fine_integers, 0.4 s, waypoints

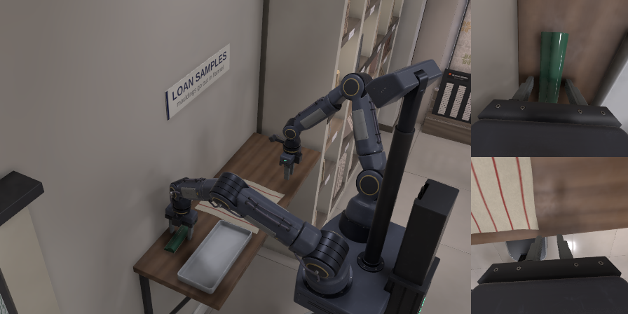R 433 -277 88, 0 0 -100, 7 -100 0, 30. L 633 185 15, 7 1 -100, -98 -17 -7, 64. Base. Camera -262 1201 1373, 44 -67 -60, -83 -56 2
43284,-27732,8804,-31390,-1100,64,2982,63338,18457,1509,-23624,19828,-709,6443,0,0,0

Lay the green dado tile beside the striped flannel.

43290,-27729,8799,-31391,-1101,68,2982,63344,18505,1536,-23643,19845,-663,457,2,-4,-6
